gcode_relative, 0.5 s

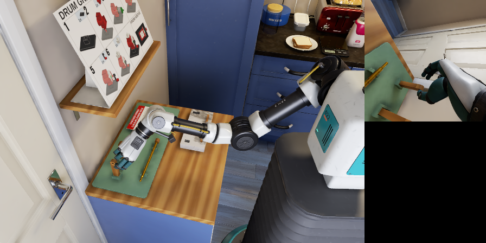R 692 -115 128, 64 -13 -76, 20 98 0, 38, tips 15 20 124, 24 73 125, 6 73 125, -10 40 66, -21 39 60. Base. Camera 442 540 979, 2 -71 -70, -100 -3 0

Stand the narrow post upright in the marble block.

G91 G1 X29.9 Y-5.5 Z-35.0 A0.1 B0.2 C-0.8 S23.0
M100 (thumb) 0.2 5.5 0.1
M100 (index) 0.0 -8.5 0.0
M100 (middle) 0.0 -8.3 0.0
